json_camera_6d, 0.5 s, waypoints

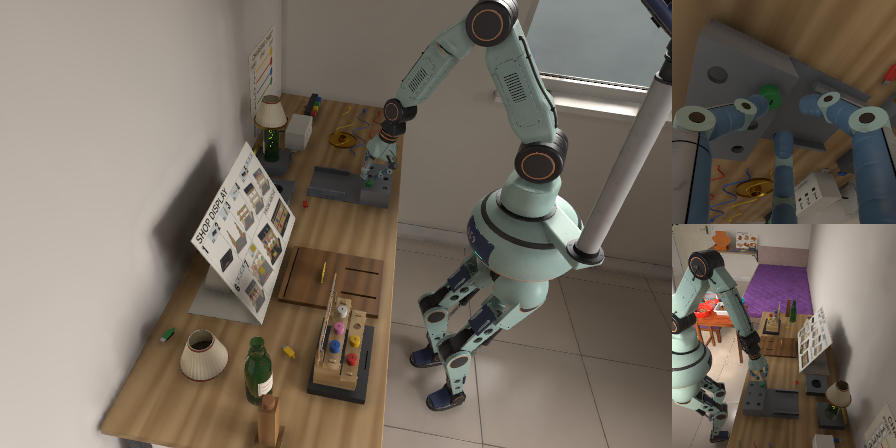R 111 -164 1494, -30 66 69, -94 -34 -8, 31, tips 0 -24 147, 21 12 147, -20 12 147. Base. Camera 971, 9 -75 -66
{"arm": {"position": [0.111, -0.164, 1.494], "rotation": [-0.185, 0.672, -0.718, -0.936, -0.342, -0.079], "gripper": 0.031, "thumb": [0.000, -0.024, 0.147], "index": [0.021, 0.012, 0.147], "middle": [-0.020, 0.012, 0.147]}, "base": [0.000, 0.000, 0.000]}

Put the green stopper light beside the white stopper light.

{"arm": {"position": [0.112, -0.170, 1.505], "rotation": [-0.164, 0.640, -0.751, -0.948, -0.312, -0.059], "gripper": 0.031, "thumb": [0.000, -0.024, 0.147], "index": [0.021, 0.012, 0.147], "middle": [-0.021, 0.012, 0.146]}, "base": [0.000, 0.000, 0.000]}
